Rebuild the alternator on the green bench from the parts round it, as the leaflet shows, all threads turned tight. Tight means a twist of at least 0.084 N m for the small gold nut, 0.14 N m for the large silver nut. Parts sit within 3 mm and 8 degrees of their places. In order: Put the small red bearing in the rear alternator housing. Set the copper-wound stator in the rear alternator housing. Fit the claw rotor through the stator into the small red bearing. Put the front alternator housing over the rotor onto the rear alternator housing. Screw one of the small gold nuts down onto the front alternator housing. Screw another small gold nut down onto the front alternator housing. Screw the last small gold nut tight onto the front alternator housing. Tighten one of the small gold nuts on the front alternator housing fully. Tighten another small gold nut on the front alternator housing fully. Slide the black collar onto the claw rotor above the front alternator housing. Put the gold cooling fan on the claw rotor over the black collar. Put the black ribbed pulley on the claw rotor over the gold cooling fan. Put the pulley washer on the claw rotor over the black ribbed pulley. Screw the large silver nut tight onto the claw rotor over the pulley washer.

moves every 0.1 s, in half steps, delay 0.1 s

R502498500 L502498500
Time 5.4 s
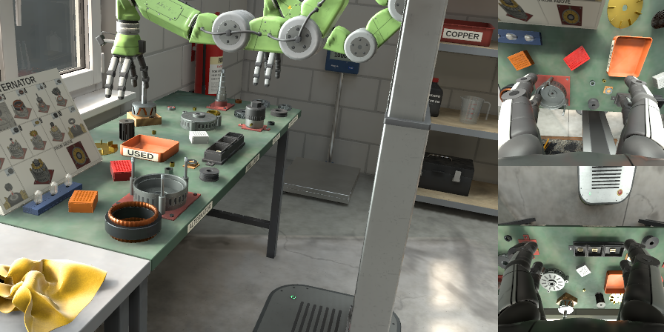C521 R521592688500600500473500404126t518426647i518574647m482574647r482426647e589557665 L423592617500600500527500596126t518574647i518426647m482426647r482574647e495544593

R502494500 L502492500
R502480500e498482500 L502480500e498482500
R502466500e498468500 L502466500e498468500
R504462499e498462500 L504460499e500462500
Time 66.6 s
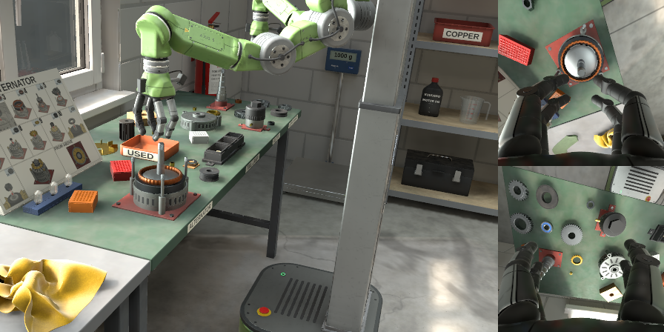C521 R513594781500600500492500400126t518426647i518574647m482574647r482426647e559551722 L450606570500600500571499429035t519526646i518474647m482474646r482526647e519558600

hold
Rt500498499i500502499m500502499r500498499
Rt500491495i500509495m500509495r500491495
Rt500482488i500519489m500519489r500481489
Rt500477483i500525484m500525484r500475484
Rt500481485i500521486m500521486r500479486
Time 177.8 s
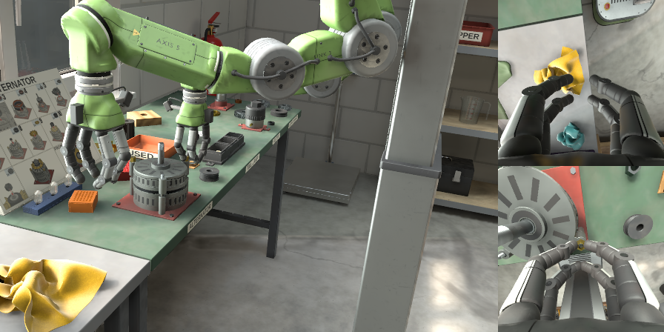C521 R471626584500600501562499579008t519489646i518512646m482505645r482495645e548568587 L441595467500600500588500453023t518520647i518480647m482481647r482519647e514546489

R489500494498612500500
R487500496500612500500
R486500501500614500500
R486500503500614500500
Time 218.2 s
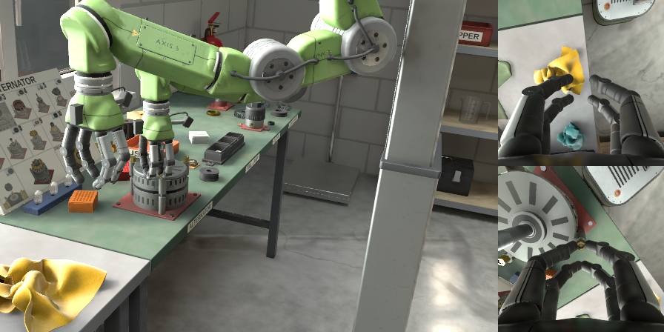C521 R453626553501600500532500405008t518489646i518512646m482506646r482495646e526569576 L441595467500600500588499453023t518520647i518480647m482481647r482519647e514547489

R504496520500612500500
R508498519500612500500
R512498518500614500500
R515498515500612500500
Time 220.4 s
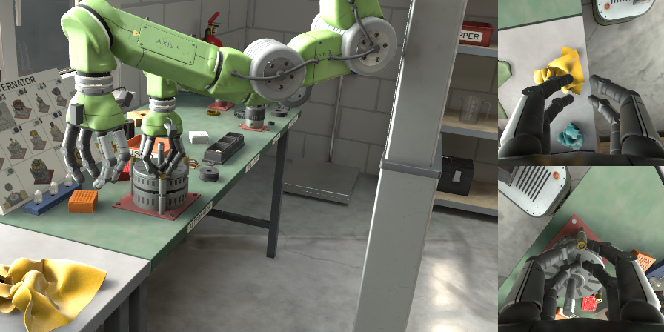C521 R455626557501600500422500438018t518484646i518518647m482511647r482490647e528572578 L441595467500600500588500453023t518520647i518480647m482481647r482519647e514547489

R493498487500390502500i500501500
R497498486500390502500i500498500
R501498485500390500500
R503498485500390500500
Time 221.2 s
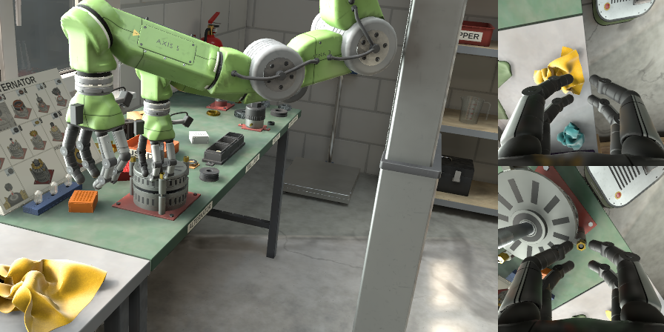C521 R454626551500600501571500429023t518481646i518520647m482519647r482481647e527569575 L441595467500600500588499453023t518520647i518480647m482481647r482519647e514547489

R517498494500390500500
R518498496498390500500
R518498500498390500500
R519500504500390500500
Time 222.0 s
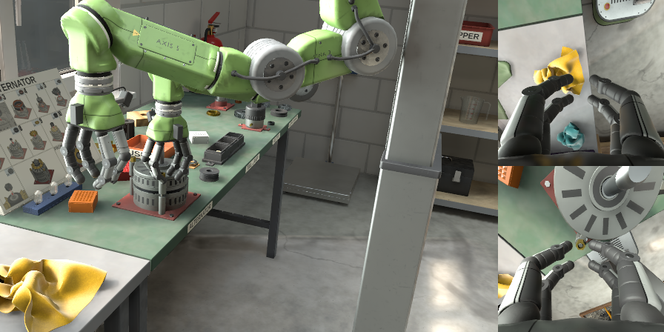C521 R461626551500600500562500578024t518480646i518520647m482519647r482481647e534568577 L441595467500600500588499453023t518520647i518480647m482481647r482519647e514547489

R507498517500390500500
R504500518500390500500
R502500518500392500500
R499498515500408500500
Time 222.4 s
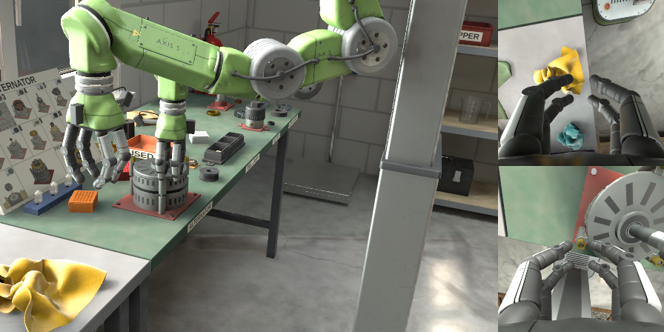C521 R462626554499600500484500599024t518480646i518520647m482519647r482481647e536566579 L441595467500600500588500453023t518520647i518480647m482481647r482519647e514547489

R498498511500430500500
R501500506500460500500e498486500 Le500502500
hold
hold
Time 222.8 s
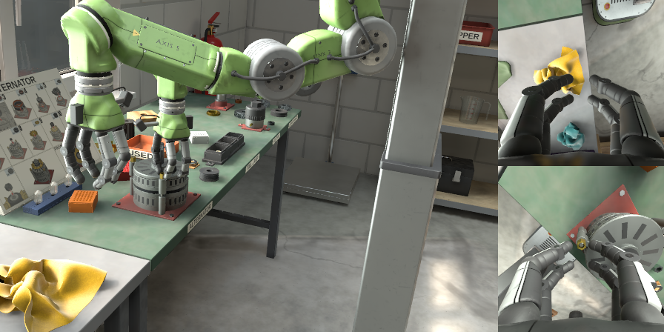C521 R461626556500600500443500582024t518480646i518520647m482519647r482481647e535564579 L441594467500600500588500453023t518520647i518480647m482481647r482519647e514547489

hold
R500498502t500502500i500497500m500497500r500503500
Rt500504500i500495500m500495500r500506500
Rt500504500i500495500m500495500
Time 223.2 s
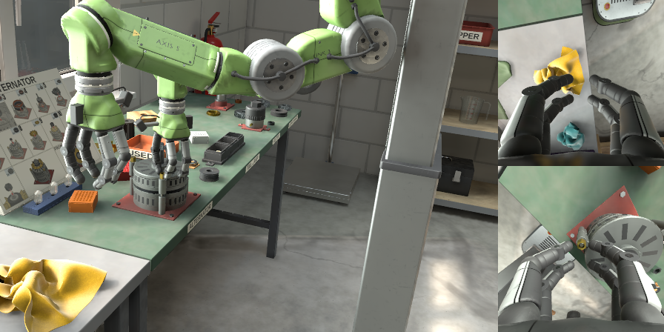C521 R461626556500600500443500582020t518482646i518518647m482517647r482483647e535564579 L441595467500600500588500453023t518520647i518480647m482481647r482519647e514547489

Rt500504500i500495500m500495500r500506500
Rt500504500i500495500m500495500r500506500
Rt500504500i500494500m500495500r500506500
Rt500504501i500500499m500495500r500506500
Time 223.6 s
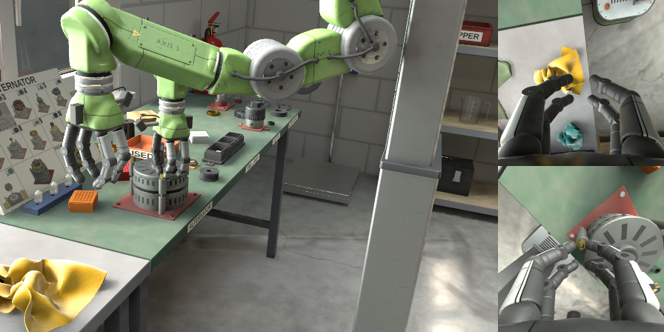C521 R461626556500600500444500583011t518487646i518514647m482512647r482490647e535564579 L441595467500600500588500453023t518520647i518480647m482481647r482519647e514547489

Rt500502500i500500499m500495500r500506500
Rt500499500m500495500
Rt500502499i500497499m500498499r500502499
Rt500508497i500489496m500492496r500509495
Rt500513495i500482493m500485492r500516491
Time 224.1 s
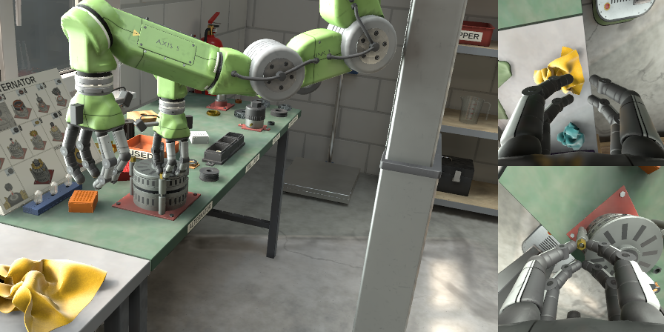C521 R461626556500600500444500583010t518488647i518514647m482507646r482494647e535564579 L441595467500600500588500453023t518520647i518480647m482481647r482519647e514547489

R502498502500504500500t500515493i500478490m500481490r500519489
R505498497500528500500
R507498493502558500500
R505498487502584500500m500483491
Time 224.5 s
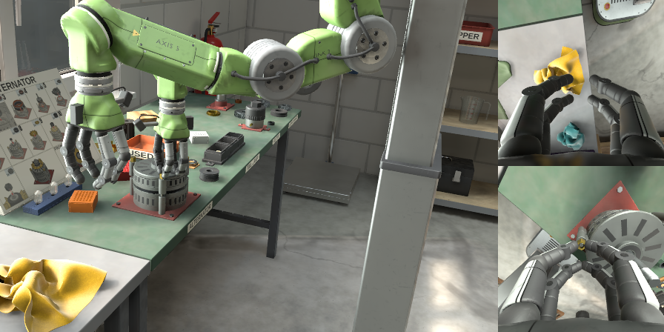C521 R462626555500600500463500593008t518489646i518513646m482506646r482496646e535565579 L441595467500600500588499453023t518520647i518480647m482481647r482519647e514547489

R503498485500602500500i500480491
R499498484498612500500
R497498484500614500500
R493498485500612502500
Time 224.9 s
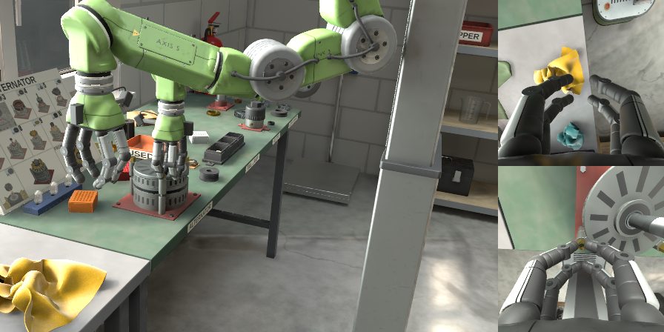C521 R461626552501600500542500591008t518489646i518513646m482506646r482496646e534566577 L441595467500600500588500453023t518520647i518480647m482481647r482519647e514547489

R489498488500612502500
R486498493500612500500
R485498495500614500500
R484498499500614500500
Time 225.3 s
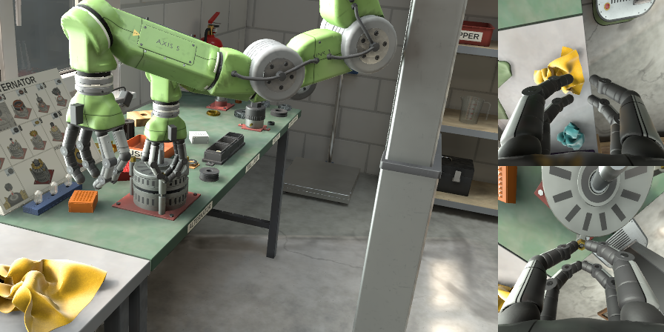C521 R458626549501600500596499527008t518490646i518513647m482506646r482496646e530567576 L441595467500600500588500453023t518520647i518480647m482481647r482519647e514547489

R484498503500612500500
R485498507500612502500
R486498509500612502500
R488498513500612500500
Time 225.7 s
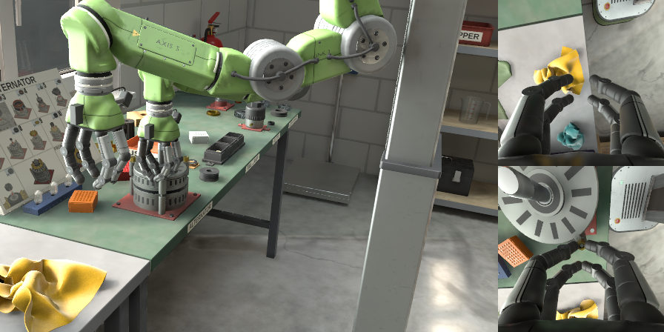C521 R454626550500600500583500445008t518490646i518513647m482506646r482496646e527568575 L441595467500600500588500453023t518520647i518480647m482481647r482519647e514547489

R491498516500614500500
R494498520500612502500
R498498519500612502500
R502498520500612500500
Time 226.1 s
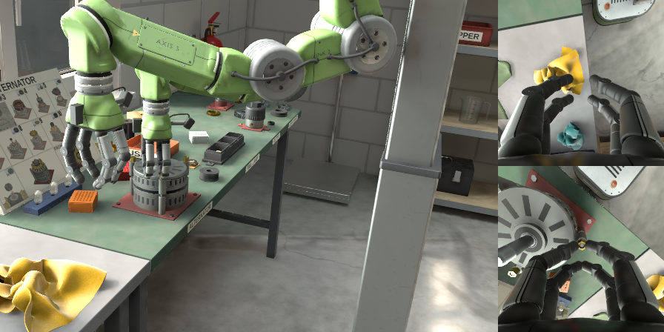C521 R453626554500600500513500401008t518490646i518513647m482506646r482496646e526569577 L441595467500600500588500453023t518520647i518480647m482481647r482519647e514547489

R506498519500612500500
R510498518500612500500
R513498516500612500500
R515500513500612500500
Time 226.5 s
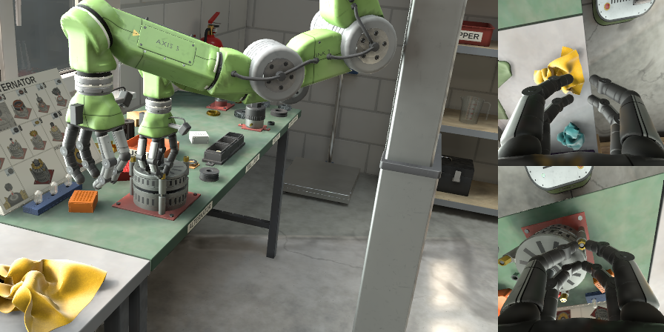C521 R454626557500600500433500425008t518490646i518513647m482506646r482496646e528571578 L441595467500600500588499453023t518520647i518480647m482481647r482519647e514547489

R516498511500610500500
R516498507500594500500
R513500504500572500500i500479490
R509498502500540500500
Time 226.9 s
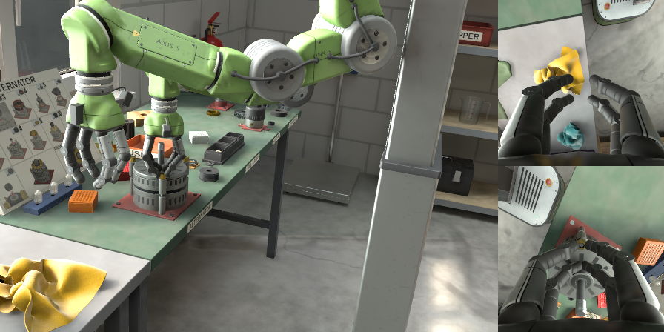C521 R457626559500600500401500487008t518490646i518513647m482506646r482496646e531573579 L441595467500600500588500453023t518520647i518480647m482481647r482519647e514547489

hold
hold
Rt500510496i500484493m500487493r500514493
R502498502500498500500t500503499i500494498m500495498r500505498
R502498502500496500500t500499500i500501500m500501500r500499500
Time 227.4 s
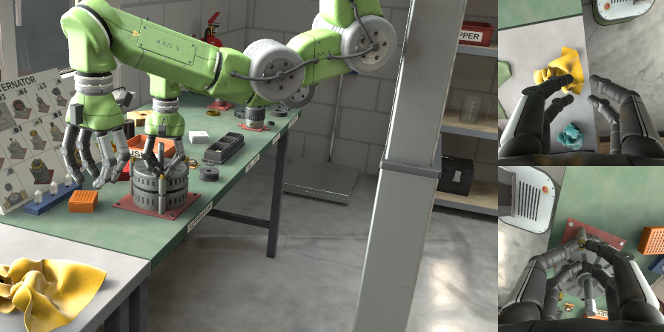C521 R457626559500600500400500492008t518489646i518513647m482506646r482496646e531573579 L441595467500600500588500453023t518520647i518480647m482481647r482519647e514547489

R500500502500488500500i500501500m500501500
R496500501500458500500t500498500i500502500m500502500r500498500
R491498498498426500500i500502500m500502500r500498500
R487498495498404500500t500494500i500505500m500507500r500493500
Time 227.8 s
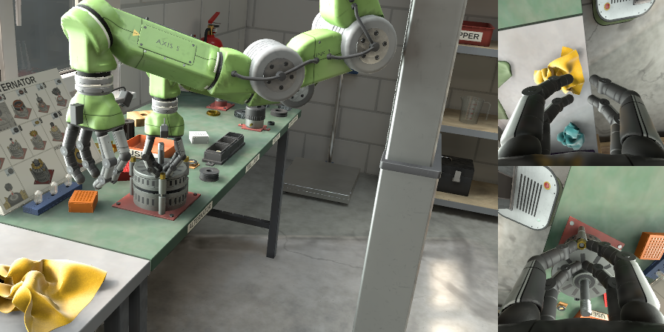C521 R456626559500600500405500469013t518487647i518516647m482509646r482493646e530572579 L441595467500600500588500453023t518520647i518480647m482481647r482519647e514547489

R488500492500394500500t500493499i500507499m500510500r500489500
R490498490500390500500t500494500i500505500r500489501
R491496487500390500500t500498500i500501500
R497498484500390502500i500498500
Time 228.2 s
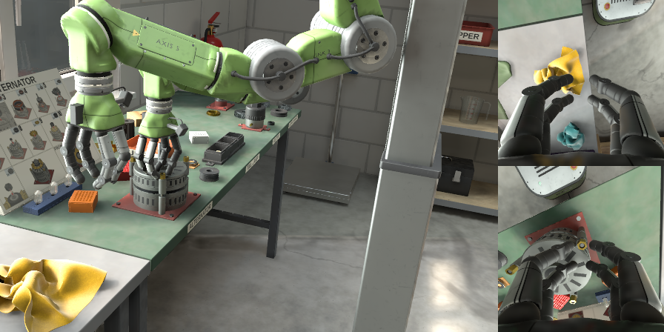C521 R453626557500600500456500410025t518480646i518522647m482517646r482483646e527570577 L441595467500600500588500453023t518520647i518480647m482481647r482519647e514547489

R501500484500388502500m500501501
R505500483500388500500r500499500
R505498485500390500500
R509498486500390500500
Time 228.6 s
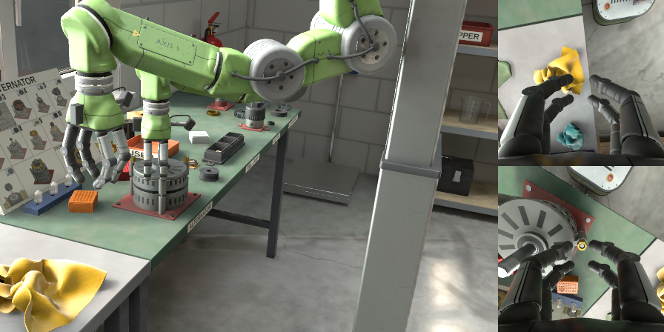C521 R453626553500600500538500408023t518481646i518520647m482519647r482481647e526568576 L441595467500600500588500453023t518520647i518480647m482481647r482519647e514547489

R512498487500390500500
R516500491500392500500
R519498494500390500500
R520498496500390500500
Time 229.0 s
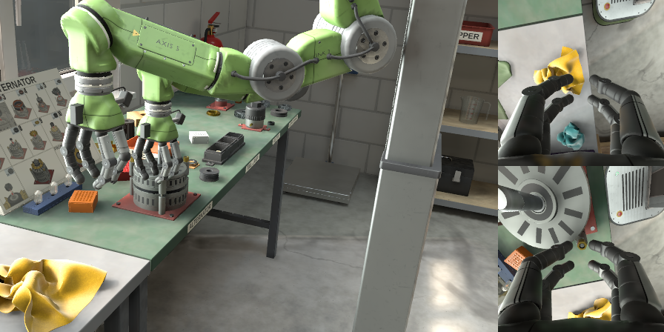C521 R455626550500600500594500467023t518481646i518520647m482519647r482481647e528568576 L441595467500600500588499453023t518520647i518480647m482481647r482519647e514547489

R520498500500390500500
R519500504500390500500
R518500507500390500500
R516498511500388500500
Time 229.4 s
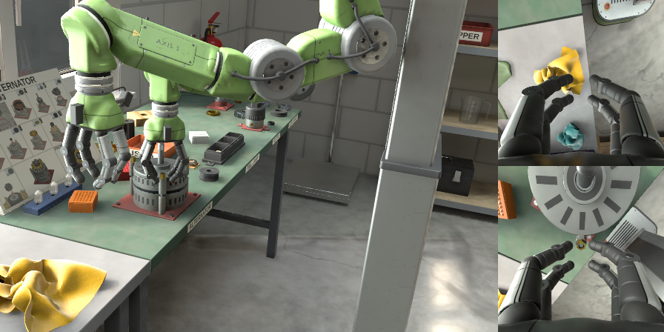C521 R459626550500600501588500548023t518481646i518520647m482519647r482481647e532567576 L441595467500600500588500453023t518520647i518480647m482481647r482519647e514547489

R515498513500390500500
R511500516500390500500
R509500516500390500500
R506498517500390500500
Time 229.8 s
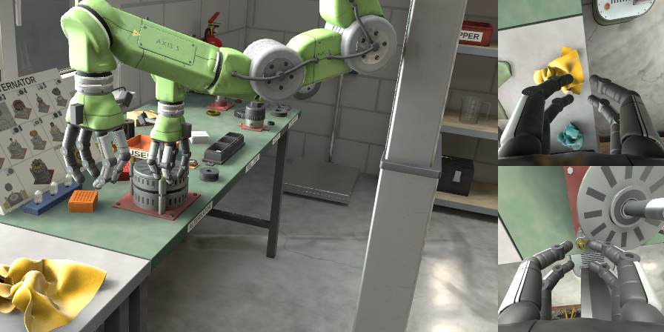C521 R462626553500600500522500597023t518481646i518520647m482519647r482481647e535566578 L441595467500600500588500453023t518520647i518480647m482481647r482519647e514547489

R502498518500392500500
R499500516500408500500
R496498513500430500500
R499498506500462500500
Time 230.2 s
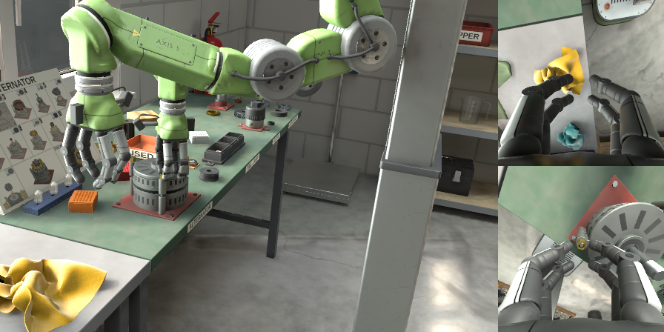C521 R462626556500600500451500587023t518481646i518520647m482519647r482481647e535565579 L441595467500600500588500453023t518520647i518480647m482481647r482519647e514547489

R502498502500488500500
hold
R502500502
Rt500503500i500497500m500496500r500504500
Rt500505500i500495500m500494500r500506500
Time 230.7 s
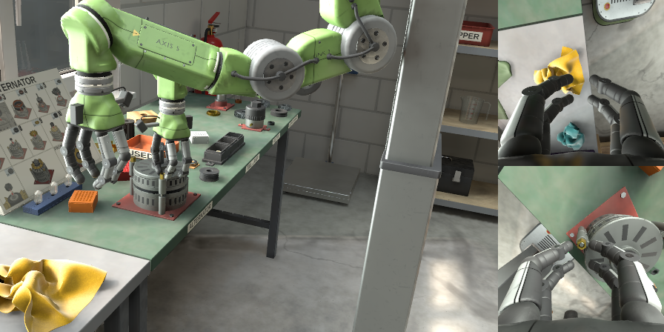C521 R461626556500600500441500581023t518481646i518520647m482519647r482481647e535565579 L441595467500600500588500453023t518520647i518480647m482481647r482519647e514547489

Ri500495500
Rt500505500i500495500m500494500r500506500
Rt500505500i500495500m500494500r500506500
Rt500505500i500495500m500494500r500506500
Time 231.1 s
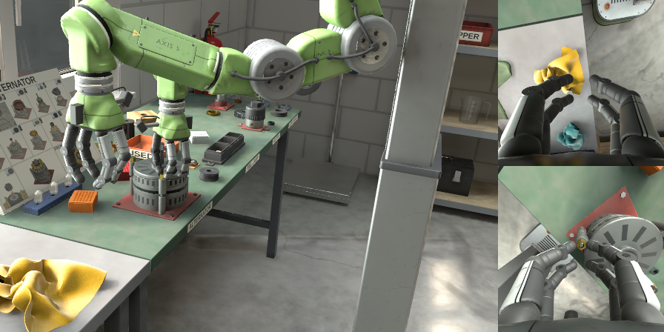C521 R461626557500600500441500581012t518487647i518515647m482513647r482487647e535565579 L441595467500600500588500453023t518520647i518480647m482481647r482519647e514547489

Rt501500500i500500499m500494500r500506500
Ri500500499m500494499r500506499
Rt500506497i500490496m500493496r500507496
Rt500512495i500482493m500487492r500513492
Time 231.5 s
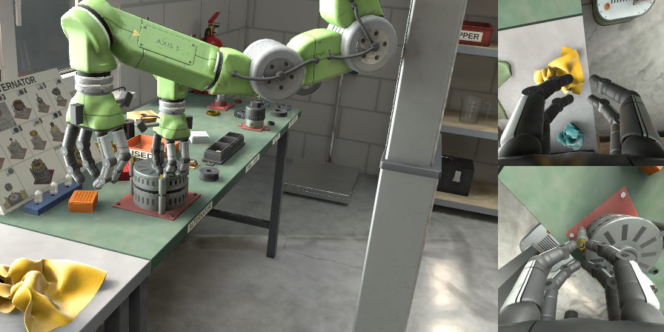C521 R461626557500600500442500581011t519488647i518514647m482506647r482493647e535565579 L441595467500600500588500453023t518520647i518480647m482481647r482519647e514547489

R502498500500504500500t500515493i500477490m500482489r500518489
R505498497500528500500m500483491r500517491
R507498493500558500500t500514494
R505498487500584500500
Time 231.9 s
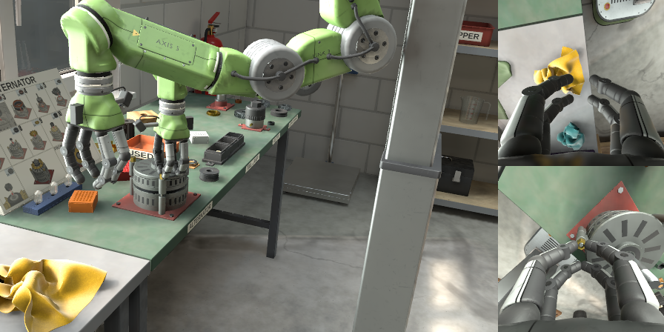C521 R462626556500600500461500592008t519489646i518512646m482505645r482495645e535565579 L441595467500600500588499453023t518520647i518480647m482481647r482519647e514547489

R503498483500602500500
R501498484498612500500
R497498484498614502500
R493500485500614500500
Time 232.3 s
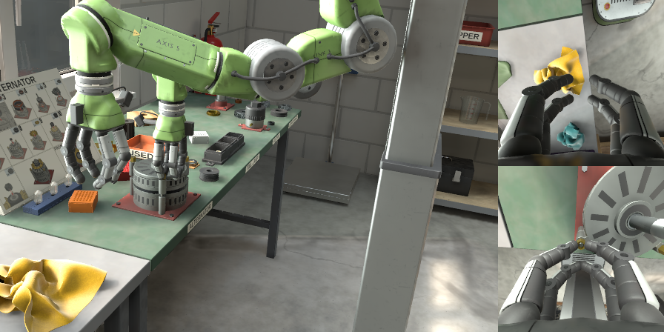C521 R461626552500600500541500591008t518489646i518513646m482505645r482495645e534567578 L441595467500600500588500453023t518520647i518480647m482481647r482519647e514547489

R489500486500612500500
R488498490500614500500
R487498495500614500500
R483500497500612500500
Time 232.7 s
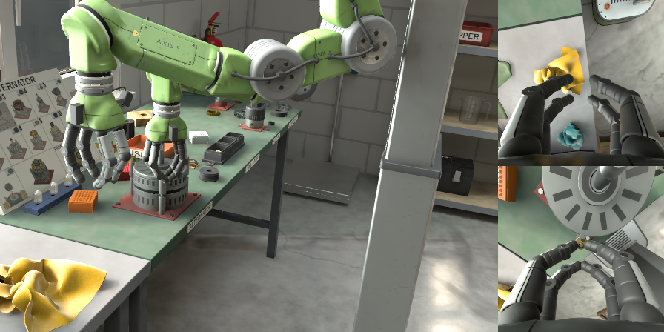C521 R458626549500600500596500529008t518489646i518512647m482505645r482495645e531568576 L441595467500600500588500453023t518520647i518480647m482481647r482519647e514547489

R484500501500612500500
R485498507500614500500
R486500509500614502500
R488500513500614502500
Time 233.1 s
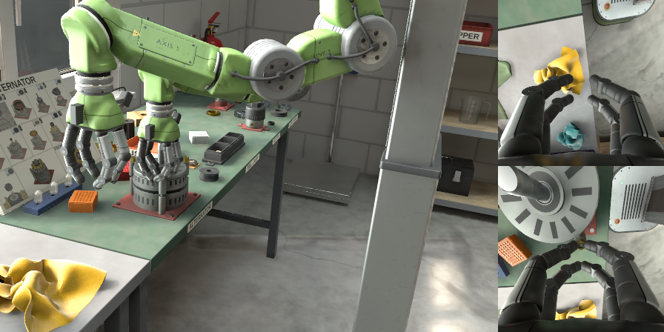C521 R454627550500600500584500446007t518489646i518513647m482505645r482495645e527568575 L441595467500600500588500453023t518520647i518480647m482481647r482519647e514547489

R491500516500612500500
R495500517500612500500
R498500519500614500500
R502500520500614500500
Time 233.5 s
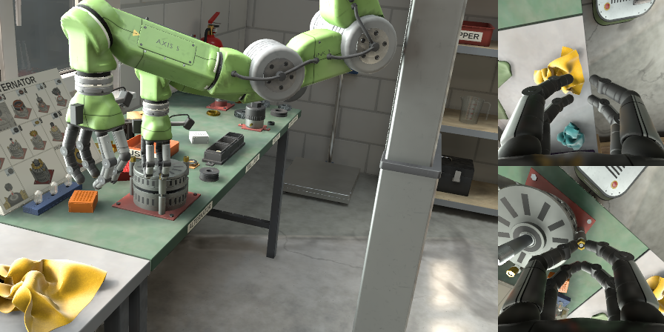C521 R453627554500600500513500401007t518489646i518513647m482505645r482495645e526569576 L441595467500600500588500453023t518520647i518480647m482481647r482519647e514547489

R506500519500612500500
R510500518500612500500
R513500516500610500500
R515500511500594500500
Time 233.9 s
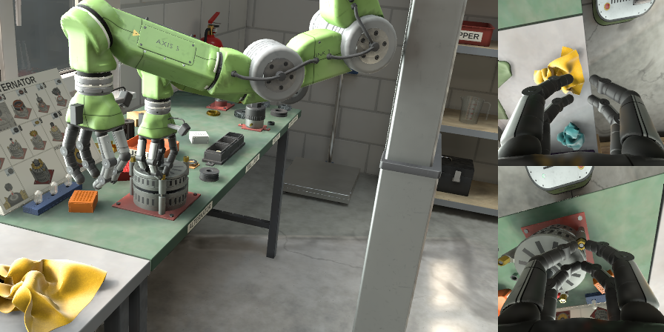C521 R454627557500600500434500425007t518489646i518513647m482505645r482495645e528571578 L441595467500600500588500453023t518520647i518480647m482481647r482519647e514547489

R512500508500572500500
R509500504500540500500
hold
R502500502
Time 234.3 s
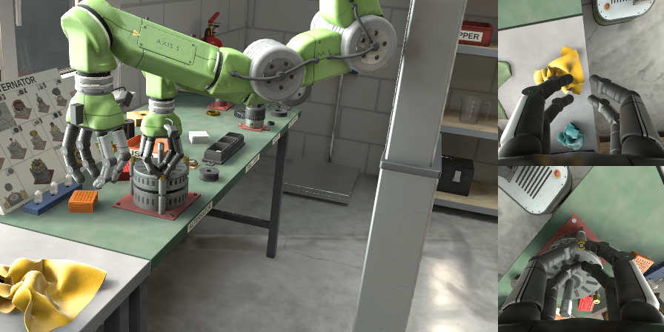C521 R455627558500600500413500451007t518489646i518513647m482505645r482495645e529572579 L441595467500600500588500453023t518520647i518480647m482481647r482519647e514547489

hold
Rt500510495i499484493m500487494r500512494
Rt500504498i500494498m500496498r500504498
R502500502500498502500t500499500i500501500m500501500r500499500
R502500502500496502500t500499500i500501500m500501500r500499500
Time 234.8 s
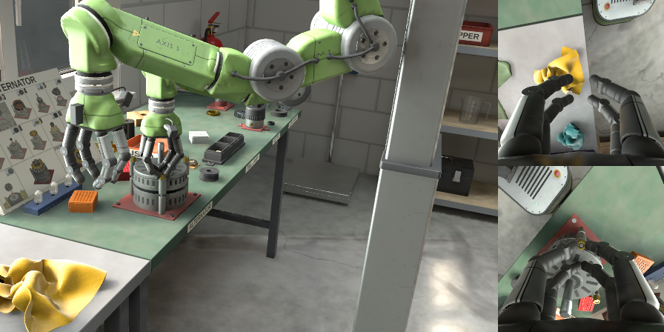C521 R455627558500600500413500451009t518489646i518513647m482506645r482494645e529572579 L441595467500600500588500453023t518520647i518480647m482481647r482519647e514547489

R500500500500486500500t500498500i500501500m500502500r500499500
R495498497500456500500t500497500i500501500m500502500r500498500
R493498493500424500500t500494500i500505499m500507500r500493500
R492498489500404500500t500494500i500507499m500510500r500490500
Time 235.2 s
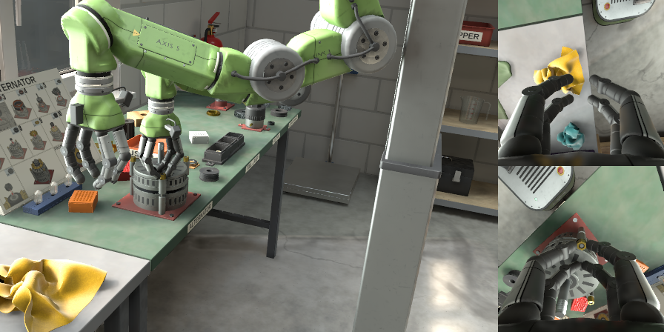C521 R454627558500600500427500432014t518486646i518516647m482508646r482492645e528571578 L441595467500600500588500453023t518520647i518480647m482481647r482519647e514547489

R493498485500396500500i500505500m500510501r500491501
R497498486500406502500t500497500i500501500r500494501
R500498490500428502500t500499500r500496501
R501498496500460500500
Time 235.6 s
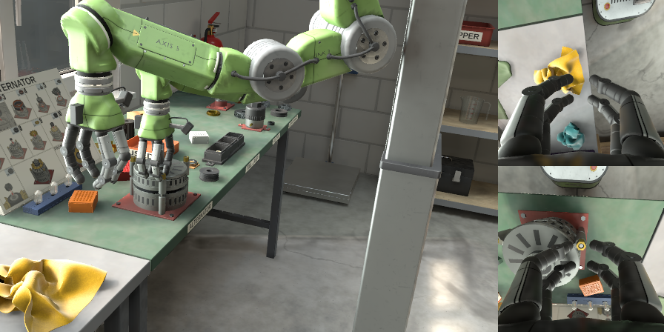C521 R453627555500600500490500401024t518481646i518521647m482518646r482482646e527569577 L441595467500600500588500453023t518520647i518480647m482481647r482519647e514547489

hold
Rm500501500
hold
R502500500498498500500
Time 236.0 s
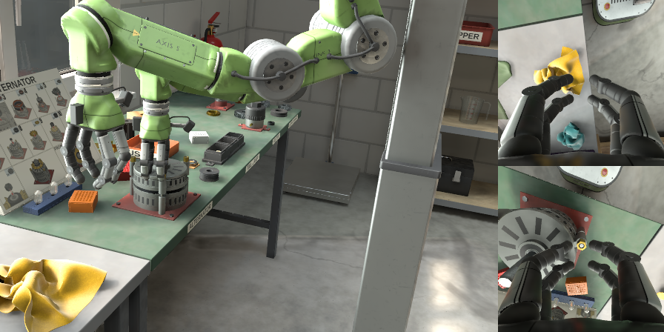C521 R453627554500600500501500400024t518480646i518520646m482519646r482481646e526569577 L441595467500600500588500453023t518520647i518480647m482481647r482519647e514547489

R504500497498488500500
R504498497500480502500
R504498497500476502500
R504498497500476500500
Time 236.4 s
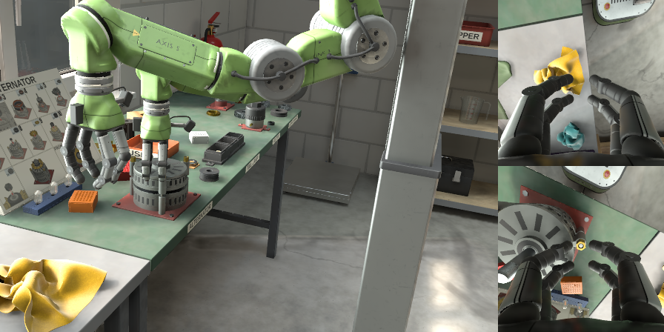C521 R453627553499600500514500401024t518480646i518520646m482520646r482480647e527569576 L441595467500600500588500453023t518520647i518480647m482481647r482519647e514547489

R504500497500484500500
hold
hold
hold
